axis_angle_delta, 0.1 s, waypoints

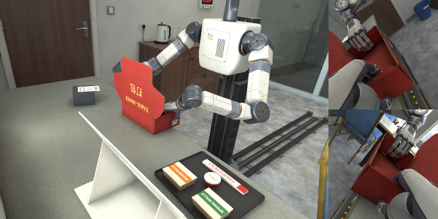R 541 -139 823, 2 21 -98, -4 98 21, 3, tips 16 43 120, 21 60 124, 5 62 123, -12 63 122, -28 68 109. L 513 108 833, 1 -13 -99, -7 99 -13, 32, tips 15 -31 123, 21 -77 125, 4 -79 125, -13 -77 121, -28 -77 109. Base. Camera 1162 823 1366, -58 -69 -44, -78 62 6

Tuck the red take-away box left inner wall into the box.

right position: -0.1 0.0 -2.0; rotation: 0.02 0.89 -0.46 1.9; gripper: 0.0; thumb: 0.4 2.6 -1.4; index: -0.1 -1.8 -0.6; middle: 0.0 -0.6 -0.2; ring: 0.0 -0.5 -0.1; little: 0.1 -0.3 0.0
left position: 0.3 0.0 -0.4; rotation: 0.72 0.39 0.57 0.5; gripper: 0.0; thumb: 0.3 -2.6 -1.1; index: -0.1 1.7 -0.3; middle: 0.0 0.8 -0.2; ring: 0.1 0.4 -0.1; little: 0.0 0.2 0.0
base: -0.1 0.0 0.0
